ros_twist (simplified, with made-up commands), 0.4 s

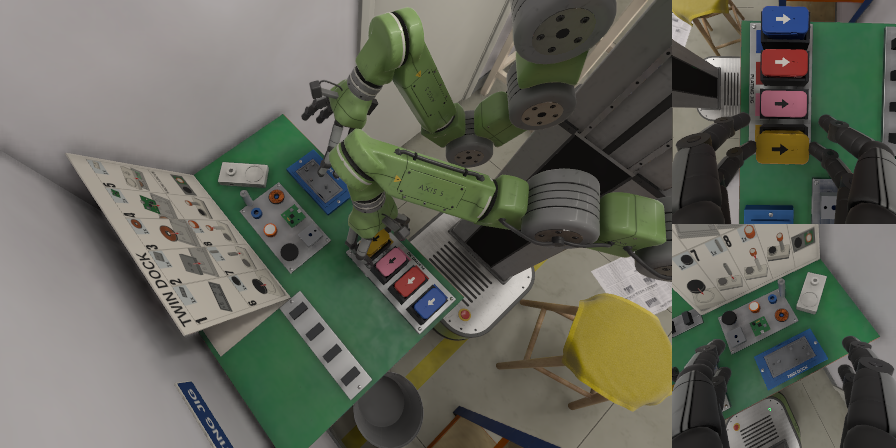R 352 -400 178, 52 -19 -83, -43 -90 -6, 126, tips 18 -74 147, 18 74 147, -18 74 147, -18 -74 147. L 386 -172 91, 0 31 -95, 100 0 0, 76, tips 18 46 147, 18 -46 147, -18 -39 147, -18 37 147. Base. Camera 591 -45 798, -22 -29 -93, -76 64 -3

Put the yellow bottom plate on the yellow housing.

right_twist: {linear: {x: 0.000, y: 0.000, z: 0.000}, angular: {x: 0.00, y: 0.00, z: 0.00}}
right_gripper: {position: 0.126}
right_thumb: {thumb_x: 0.000, thumb_y: 0.000, thumb_z: 0.000}
right_index: {index_x: 0.000, index_y: 0.000, index_z: 0.000}
right_middle: {middle_x: 0.000, middle_y: 0.000, middle_z: 0.000}
right_ring: {ring_x: 0.000, ring_y: 0.000, ring_z: 0.000}
left_twist: {linear: {x: 0.000, y: -0.001, z: -0.040}, angular: {x: 0.00, y: 0.00, z: 0.00}}
left_gripper: {position: 0.077}
left_thumb: {thumb_x: 0.000, thumb_y: 0.000, thumb_z: 0.000}
left_index: {index_x: 0.000, index_y: 0.000, index_z: 0.000}
left_middle: {middle_x: 0.000, middle_y: 0.000, middle_z: 0.000}
left_ring: {ring_x: 0.000, ring_y: 0.000, ring_z: 0.000}
cmd_vel: {linear: {x: 0.000, y: 0.000}, angular: {z: 0.000}}
